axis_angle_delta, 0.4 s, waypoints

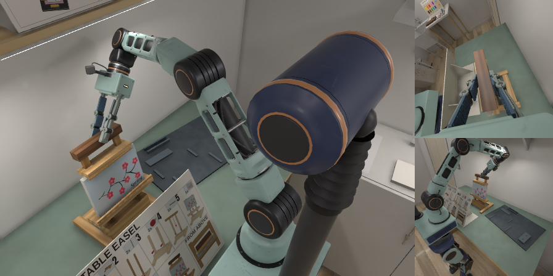R 559 63 354, -17 68 -72, 98 1 -22, 31. Base. Camera -108 512 1003, 41 -63 -66, -82 -57 4

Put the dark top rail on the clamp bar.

position: -0.2 -0.1 -0.9; rotation: 0.32 -0.71 0.63 0.8; gripper: 0.0
base: 0.0 0.0 0.0
